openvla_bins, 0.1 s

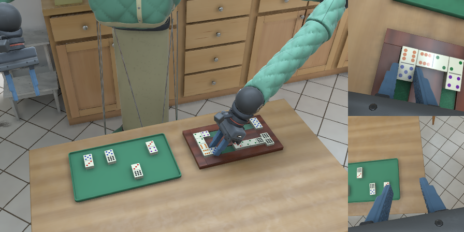R -411 -61 1053, 22 96 17, -91 27 -32, 47. L 139 110 1276, -46 76 46, -30 -62 72, 27. Camera 1809, 1 -76 -65

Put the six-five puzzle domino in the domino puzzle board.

128 128 128 128 128 128 108 128 128 128 128 128 128 108
